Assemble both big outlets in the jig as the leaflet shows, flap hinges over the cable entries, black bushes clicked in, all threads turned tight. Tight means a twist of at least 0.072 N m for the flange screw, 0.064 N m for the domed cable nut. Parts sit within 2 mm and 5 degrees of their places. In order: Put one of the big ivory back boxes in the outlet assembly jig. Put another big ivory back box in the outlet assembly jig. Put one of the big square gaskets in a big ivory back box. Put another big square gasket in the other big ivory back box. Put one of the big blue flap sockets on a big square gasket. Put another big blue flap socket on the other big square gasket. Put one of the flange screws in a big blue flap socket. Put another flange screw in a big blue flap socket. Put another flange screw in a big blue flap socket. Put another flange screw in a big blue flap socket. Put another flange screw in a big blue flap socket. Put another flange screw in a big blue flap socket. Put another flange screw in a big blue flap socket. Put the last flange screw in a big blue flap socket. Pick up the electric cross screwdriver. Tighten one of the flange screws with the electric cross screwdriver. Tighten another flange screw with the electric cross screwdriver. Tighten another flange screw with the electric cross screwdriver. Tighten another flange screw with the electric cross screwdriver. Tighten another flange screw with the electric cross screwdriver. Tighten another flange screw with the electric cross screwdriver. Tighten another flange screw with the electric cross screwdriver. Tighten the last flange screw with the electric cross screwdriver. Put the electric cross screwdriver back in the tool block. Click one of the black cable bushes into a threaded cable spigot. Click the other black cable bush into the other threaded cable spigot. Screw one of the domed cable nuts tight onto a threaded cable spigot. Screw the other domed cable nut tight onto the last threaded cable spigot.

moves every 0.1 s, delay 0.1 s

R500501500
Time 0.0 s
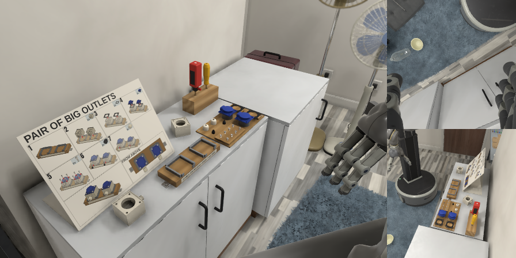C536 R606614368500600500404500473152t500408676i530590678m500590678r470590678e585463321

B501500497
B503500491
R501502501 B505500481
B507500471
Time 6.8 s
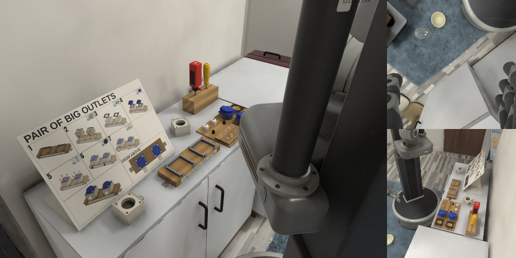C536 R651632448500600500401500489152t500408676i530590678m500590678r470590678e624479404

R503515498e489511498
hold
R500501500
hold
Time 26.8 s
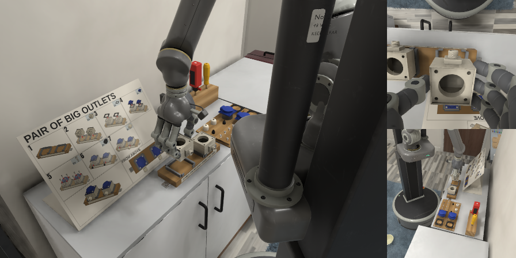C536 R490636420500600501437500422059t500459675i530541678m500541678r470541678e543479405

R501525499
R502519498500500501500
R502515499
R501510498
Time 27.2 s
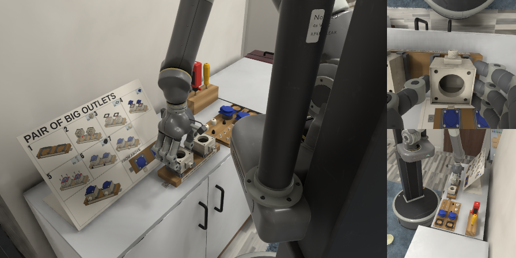C536 R490648420500600500437500422059t500458675i530540678m500540677r470540678e534486409

hold
hold
hold
Rt500516497i500493499m500492499r500493499
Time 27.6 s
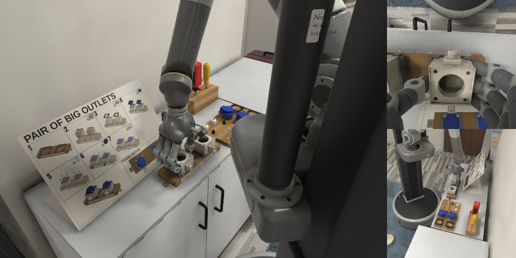C536 R490650420500600500437500422059t500458675i530540678m500540677r470540678e532488410

Rt500505499i500498500m500497500r500497500
Rt500499500i500501500m500501500r500501500
Rt500498500i500502500m500502500r500502500
Rt500498500i500504500m500504500r500504500
Rt500497500i500505500m500505500r500505500
Rt500496500
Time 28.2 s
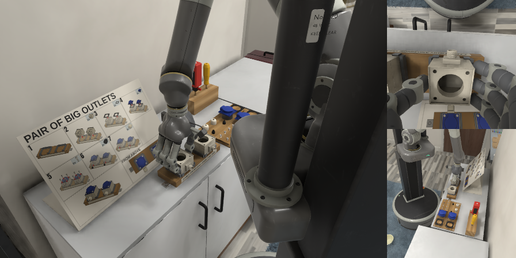C536 R490650420499600500437500422064t500454676i530542678m500542678r470542678e532487409

hold
R502500500t500496500i500504500m500504500r500504500
R502492500i500504500r500504500
R502483499m500503500
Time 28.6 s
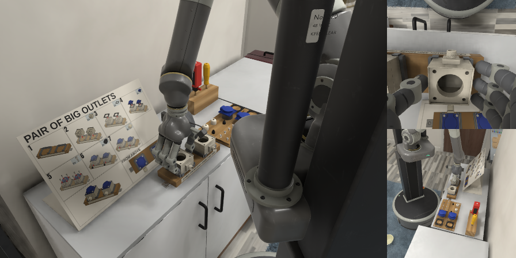C536 R490650420499600500437499422072t500451676i530546678m500546678r470546678e533487410

R502481499
R501483500t500499500
R501490500
hold
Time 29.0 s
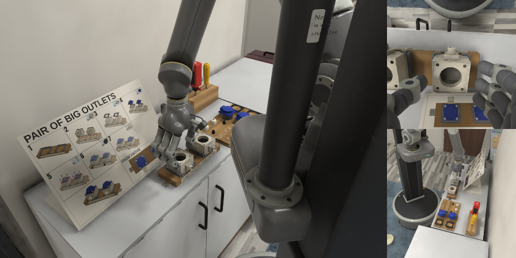C536 R490642420499600500437500422076t500449676i530549678m500549678r470549678e539482407

hold
hold
Rt500497501i500505501m500503501r500505501
Rt500487504i500520501m500513503r500518501
Rt500477504i500549495m500527503r500548495
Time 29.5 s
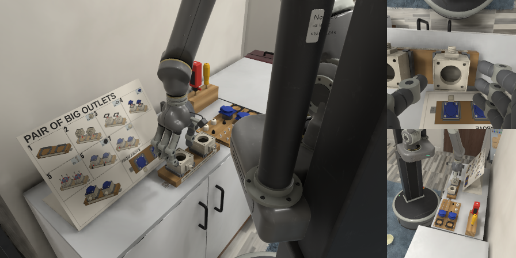C536 R490641420499600500437499422078t500448676i530550678m500549678r470550678e540482407

Rt500469501i500558486m500531500r500561485
Rt500472498i500546484m500528497r500548482
Ri500528484r500524487
Rt500489497i500515489r500513490
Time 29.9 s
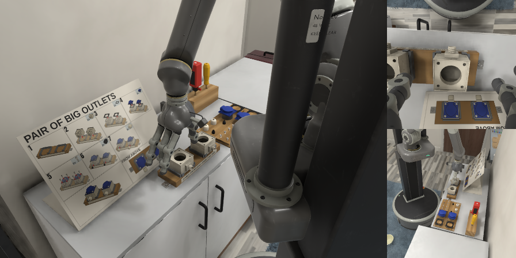C536 R490641420499600500437499422141t500418679i530610668m500583680r470610668e540482407

Rr500508494
Rr500506495
R505501504t500506499m500491500
R512501512t500511500i500501499m500488500
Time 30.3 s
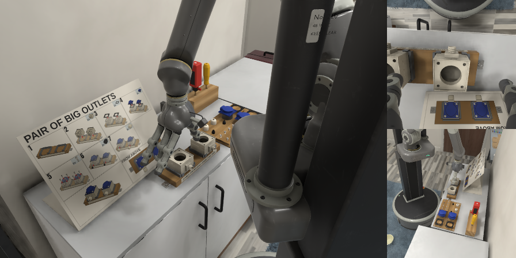C536 R490641420499600500437499422152t500408676i530624658m500590678r470623658e540482407

R520498520500502500500t500511500m500489500
R524495525500504500500t500509499m500489499
R525491527500506500500t500507499m500489499
R525486527500508500500t500507500m500489500
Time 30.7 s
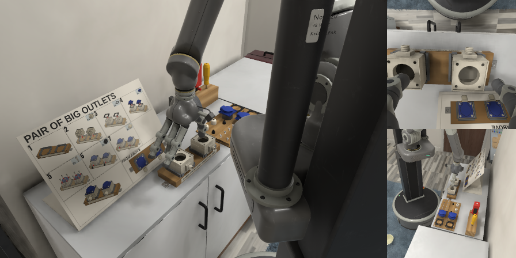C536 R497640428500600500435499424132t500421676i530623658m500575678r470624657e546481411

R525483526500510500500t500507500m500488500
R525481525499512499500t500507500m500487501
R524479525499513499500t500508499m500488500
R522477525499514500500t500508499m500488500
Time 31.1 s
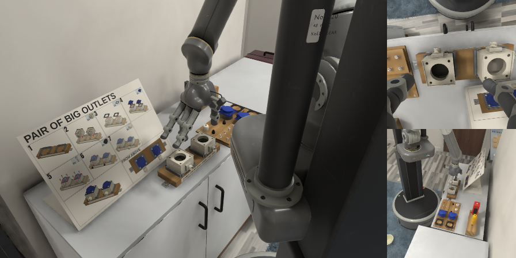C536 R507632440500600499424499435108t500429676i530623659m500560678r470624657e558478411

R523477524499515500500t500509499m500488497
R523477524499516499500t500509500m500488492
R523478525499516499500t500510500m500491491
R523479525499515500500t500510500m500495492
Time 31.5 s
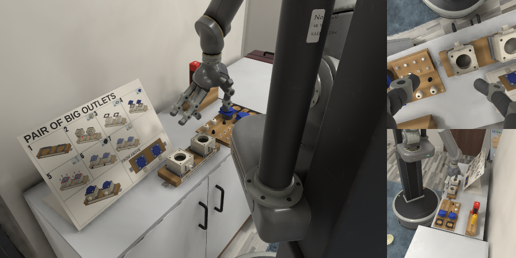C536 R517622452500600498411499454083t500438676i530623659m500544675r470624657e567474408

R525482525499515500500t500510500m500498495
R526485527499516499500t500511494m500499497
R526489528499516499500t500512490
R527495529499516500500t500507496m500497499
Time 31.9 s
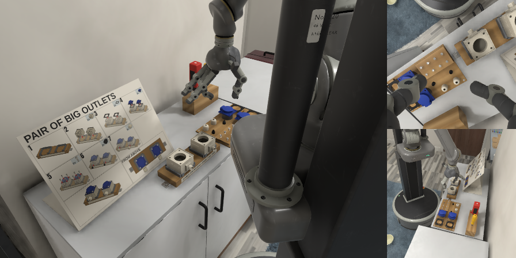C536 R527614464500600496403499477066t500450675i530623659m500539666r470624657e573472406

R528503529499516500500t500506504i500499501m500490498r500496504
R528510528498517500500t500501498i500502498m500501500r500501500
R526516527499516500500t500504496i500501499m500498499r500499500
R524521525499516500500t500508495i500498501m500492498r500497502
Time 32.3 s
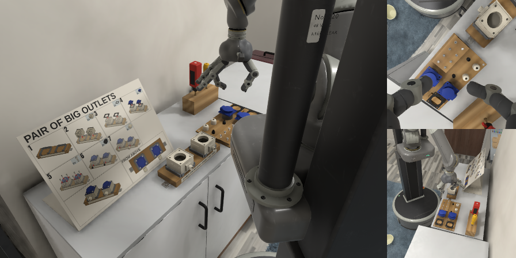C536 R538614477499600494400500503051t500459672i530623659m500533665r470624658e576476412

R522524523499516500500t500499495i500502498m500503501r500501498
R521527522500515500500i500505496
R520529520500515501500t500496498i500503497r500509492
R520529519500515501500i500504496
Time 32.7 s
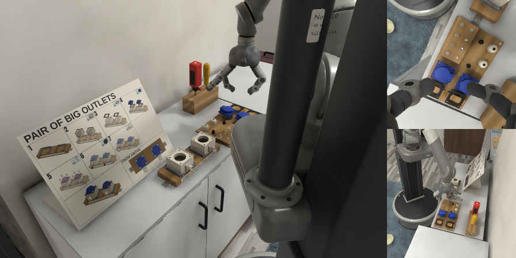C536 R548624488498600492404500527050t500462664i530621660m500535666r470618663e579485423

R520530520500515501500i500502498r500505496
R519530519500514501500r500503497
R519530519500513500500r500501499
R519529520500511500500
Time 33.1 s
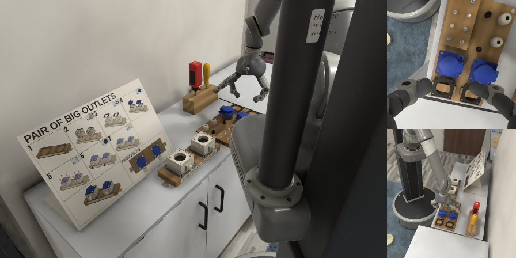C536 R556638497495599491413500549055t500459664i530624657m500538666r470624658e582497433

R519527520500508501500
R521524521501506501500
R520519520501504500500
R517512517501502500500
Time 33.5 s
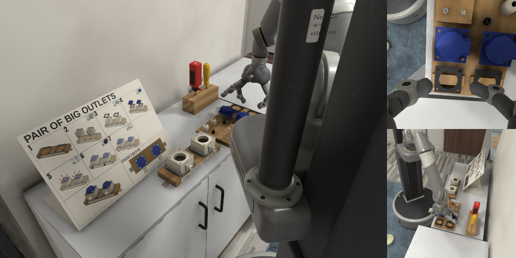C536 R564650507493599491421500561055t500459664i530625657m500538666r470625657e586509441

R512506511
R506502504
hold
hold
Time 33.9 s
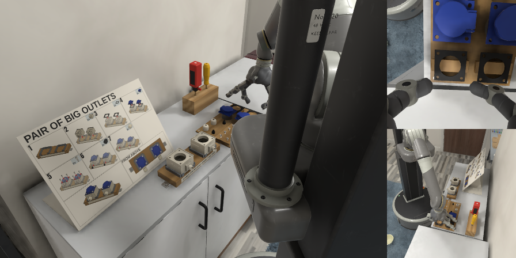C536 R569653512493599492422500562055t500459664i530625657m500538666r470625657e588515444

R501500499500500500500
hold
hold
R502511499
R503520498
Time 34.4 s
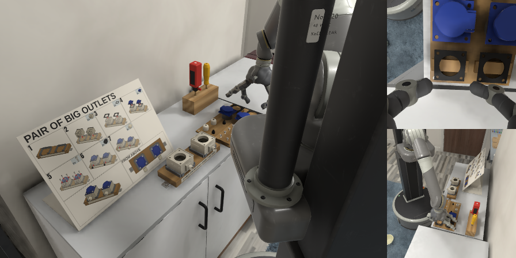C536 R569653512493599492422500562055t500459664i530625657m500538666r470625657e588515444

R503520498
R503515498
R502511498
R502509499t500502497m500496494
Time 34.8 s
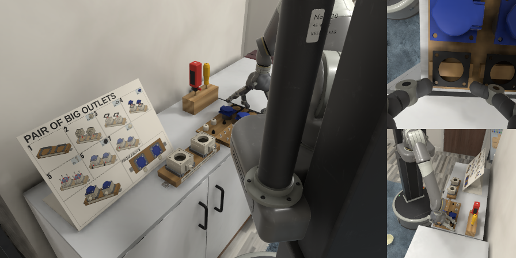C536 R569660512493599492422500562055t500459664i530625657m500538666r470625657e588520446

R501505500t500505494
R501503499m500496495
Rm500501500
Rt500501500m500501500
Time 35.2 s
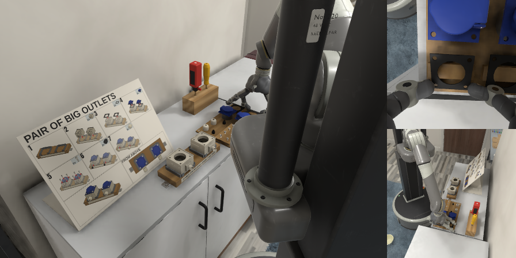C536 R570663512493599492422500562047t500463660i530625657m500534661r470625657e588522447

Rt500498504i500498502m500496499r500498501
Rt500500504i500493506m500492497r500495505
Rt500502503m500491497r500493506
Rt500505499i500492506m500492497r500492506
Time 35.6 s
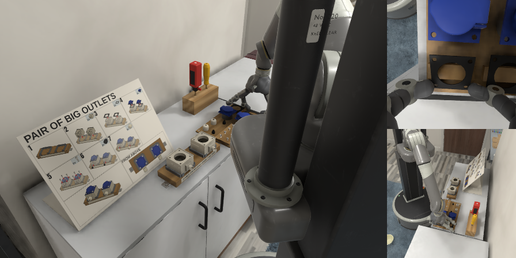C536 R570663512493599492422500562049t500461661i530623659m500534660r470622659e588522447

R501499499t500507496i500492506r500492506
R501489498i500492506m500493498r500492506
R500476497t500506496i500492505r500492505
R494461492501500500500i500492505r500492505
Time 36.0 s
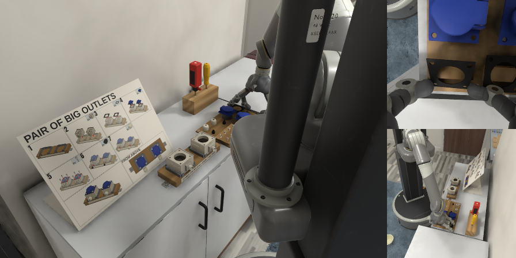C536 R569661512493599492422500562049t500462662i530613666m500534660r470613666e588520446

R486452483501500499500i500492505r500492505
R476453473502500498500i500492505r500492505
R468461463503500498500i500492505r500492504
R463472456503500498500
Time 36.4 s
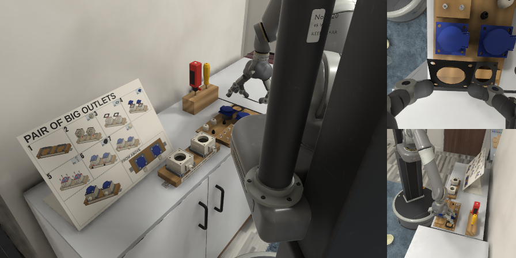C536 R563642505495600495422499562049t500462661i530603672m500534661r470603673e584502437

R460481453502500498500
R458490452502500497500i500499500r500496501
R458497451502500497500
R457502450502500498500
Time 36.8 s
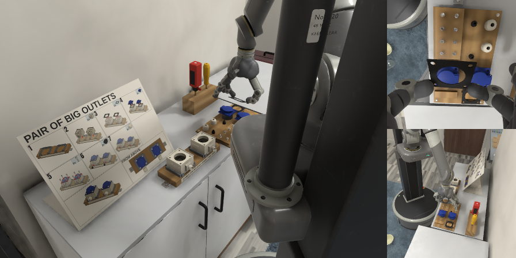C536 R545632485499600500422499562049t500462661i530598676m500534661r470596675e571485423

R457505451502499498500i500498500
R458506451502499498500
R458507452502500498500i500497501
R463507458
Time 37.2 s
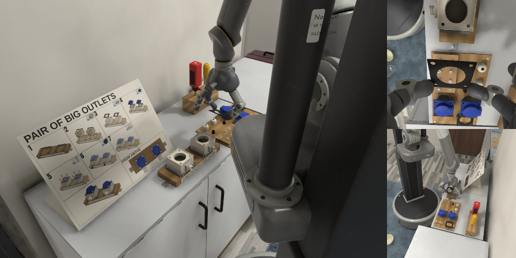C536 R525634463503600504422500562049t500462661i530596676m500534661r470594676e555479412

R471506465501500500500
R485503480
hold
hold
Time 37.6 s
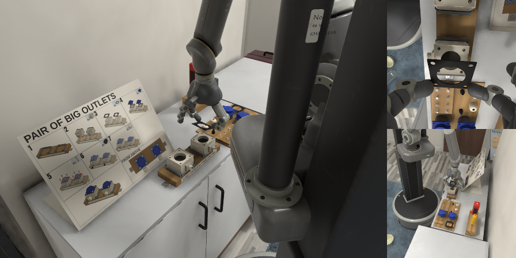C536 R512636448504600506422499562049t500462661i530594676m500534661r470594676e544478405

R502501501
hold
hold
R502507499504500495500
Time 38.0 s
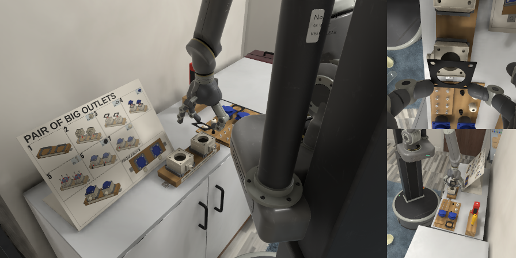C536 R512636449504600506422499562049t500462661i530594676m500534661r470594676e544478405

R501513498509500491500e445521488
R499515497512500489500e438525482
R501515498513500488500e437529479
R502515499513500489500e441533478
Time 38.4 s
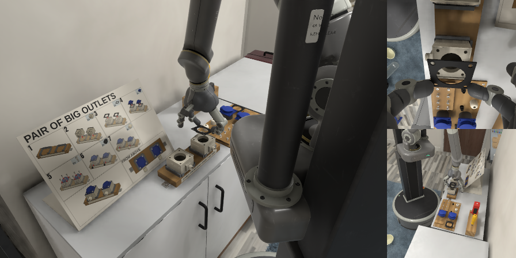C536 R512640448515598516422502563049t500462661i530594676m500534661r470594676e530482399

R501514499510500491500e452532483
R501512499507500494500e464528491
R502510500504499497500
R502509500
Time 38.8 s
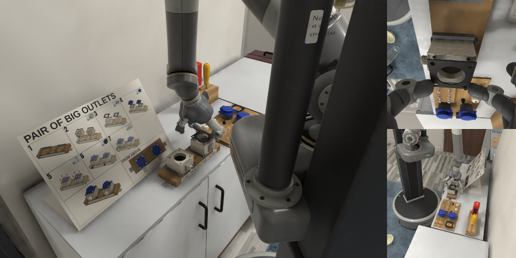C536 R512646448527592529423503564049t500462661i530594676m500534661r470594676e513490389

R502506499
hold
hold
R502502499
R502501499
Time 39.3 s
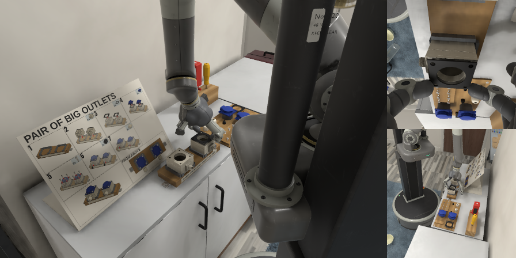C536 R512647449528591530422503563050t500461660i530594676m500534660r470594676e511492388

R503500499
hold
hold
hold
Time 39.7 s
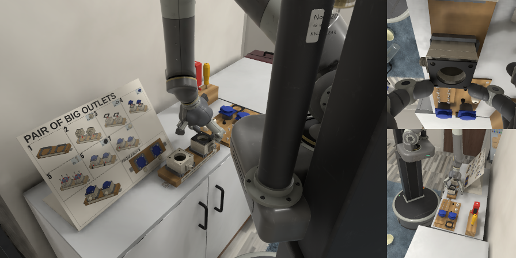C536 R512647448528591530422503563049t500462660i530594676m500534660r470594676e511491388

hold
hold
R503501500
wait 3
Rt500503499m500496499
Rt500499500m500499500
Rt500499501m500502502
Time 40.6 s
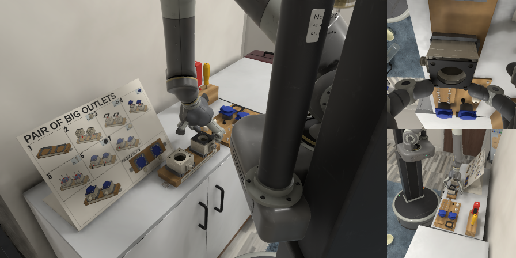C536 R512647448528591530422503563049t500462660i530594676m500534661r470594676e511491388

Rt500497505m500503505
hold
Ri500502499m500504504r500502499
Ri500504498m500505503r500504498
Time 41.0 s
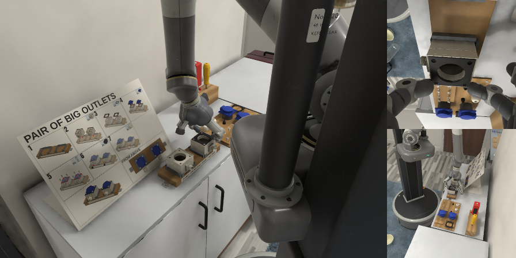C536 R512646448527591530422503563049t500462663i530594676m500534664r470594676e511491388

Rt500496501m500506503
Rm500506504
Rt500495501m500507504
R503502500t500495500m500508504
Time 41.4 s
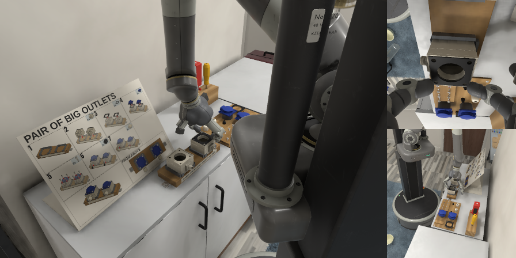C536 R512646448527591530422503563049t500461663i530598675m500534664r470597674e512491388

R504500500t500496499m500509504
R504493502500501500500t500499500m500508503
R505484504500502500500t500501501
R508481512500509500500i500507497m500500499r500507497
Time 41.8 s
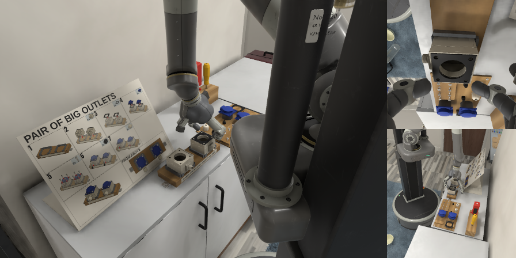C536 R513643449527592529423502564061t500458663i530598674m500542668r470598674e513489388

R514486524499520501500i500514492m500496498r500516491
R517494533498530502500i500516490r500516490
R518500534498537504500i500516489r500514491
R518502532498541504500i500512492r500510493
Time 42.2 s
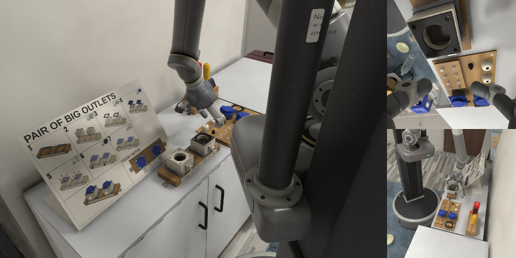C536 R518638460534593517450502587057t500459664i530612666m500539666r470612666e522487397

R518503531499543504500i500509493r500508494
R518505531500543505500i500505496r500506495
R519506531501544505500i500502498r500505496
R520506531502544505500i500504496
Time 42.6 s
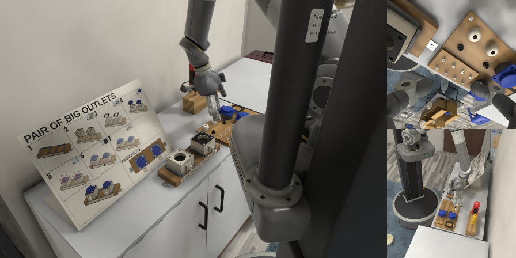C536 R525640473531595493515502599057t500459664i530622660m500539666r470622659e529494414

R520507532503544504500i500503497
R521507532503544504500
R521508532504544503500i500504496
R521508532505545502500
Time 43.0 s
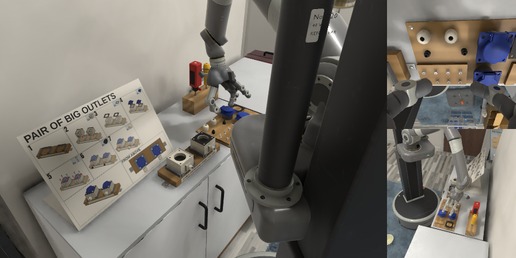C536 R533643488515597480575502566057t500459664i530622659m500539666r470625657e536503427

R520508531505545502500
R520508531506546501500
R521509531506546500500
R521510533505545500500
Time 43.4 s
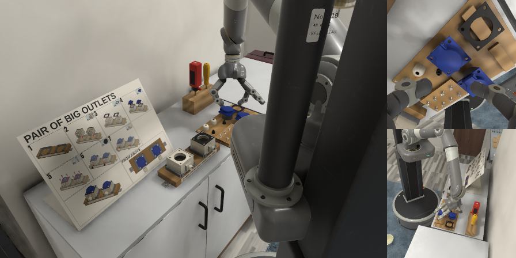C536 R541646503500598482600500500057t500459664i530622659m500539666r470625657e542512436

R523511537505544499500
R524512539504536498500
R522511537503523499500
R517508526502512499500
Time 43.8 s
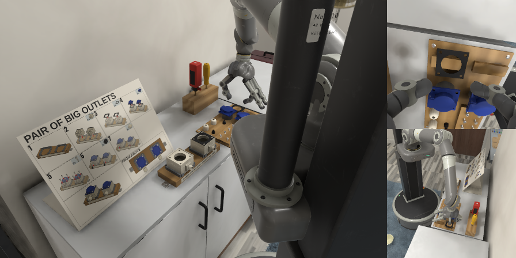C536 R550651520493599489582499443057t500459664i530622659m500539666r470625657e546523443

R509504511
hold
hold
hold
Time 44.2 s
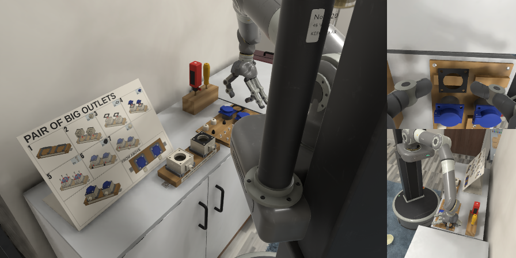C536 R553652525494599491578499437057t500459664i530622659m500539666r470625657e549530446

hold
hold
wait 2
R503509497501499501500
R504518496501498501500
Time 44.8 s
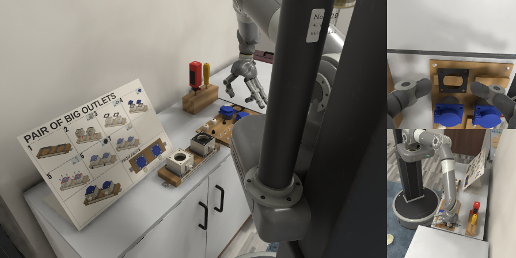C536 R553653525494599491578499438057t500459664i530622659m500539666r470625657e548530446

R504520496
R503515498501499500500
R502511498
R502509498t500503498i500502498m500495494
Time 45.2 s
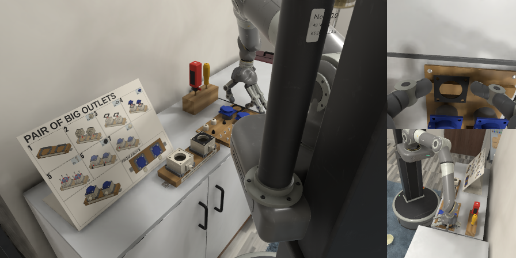C536 R554660524493599492580500440057t500459664i530622659m500539666r470625657e549533447

R502506499t500506494
Rt500505495m500495495
Ri500503497m500496498
Rm500500499
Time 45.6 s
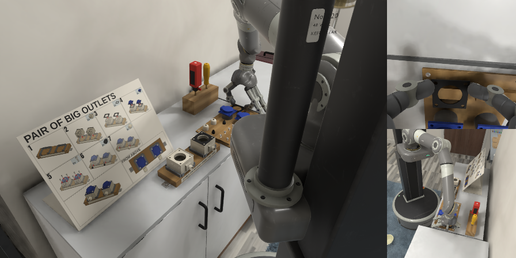C536 R554663524493599492580501440047t500463659i530621660m500534661r470625657e549535448

Rt500502500
Rt500502501
Rt500500502i500503497m500496499r500499501
Rt500502501i500500499m500493498r500494505
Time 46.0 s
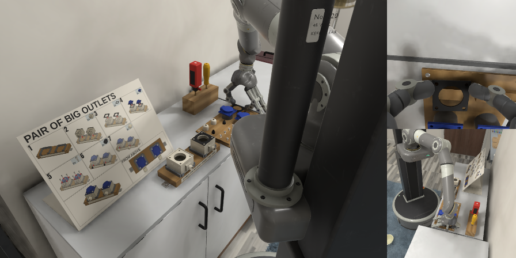C536 R554663524494599492580501440049t500463658i530621661m500536660r470625657e549535448

R501498499i500498502r500493506
R501488499t500504498i500498502r500493506
R501474497t500504498i500499501r500492506
R499457493i500498501r500493505
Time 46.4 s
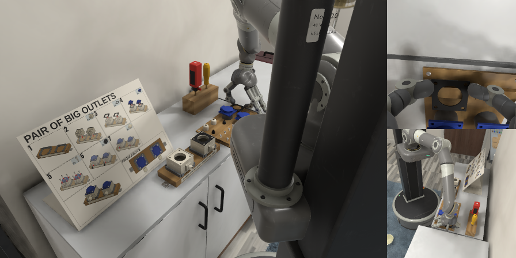C536 R554660524494599492580501440049t500462660i530617664m500534660r470619662e549533447

R496445488501500500500
R490441480501500499500i500499501m500495499r500495503
R485443472501500498500i500496503r500495503
R481450464501500498500
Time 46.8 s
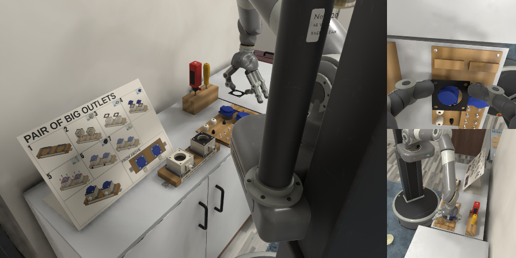C536 R551638519494600494580501439049t500462660i530615665m500534660r470611667e545514439

R477457457501500498500i500499501r500497502
R473467451501500498500i500499500
R470477447502500498500i500501499
R468488445502501498500
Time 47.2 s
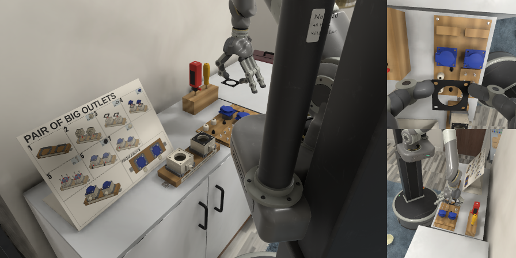C536 R540619501497600498579501439049t500463659i530612667m500535661r470607670e538492419

R467497443501501498500i500497502
R467505443501500498500
R468511444501500498500
R469516445501500498500
